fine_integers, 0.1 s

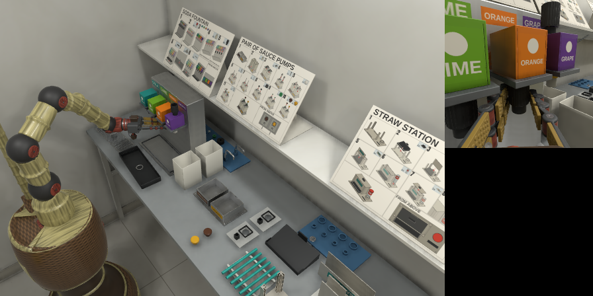R 659 52 227, 80 -60 -2, -60 -80 4, 33. Base. Camera -65 -1351 1398, 47 60 -65, 78 -63 -2
65864,5164,22721,18738,-5915,18080,3337,0,0,0

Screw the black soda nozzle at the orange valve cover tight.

65946,5099,22735,19060,-5455,18396,2862,-2,7,1
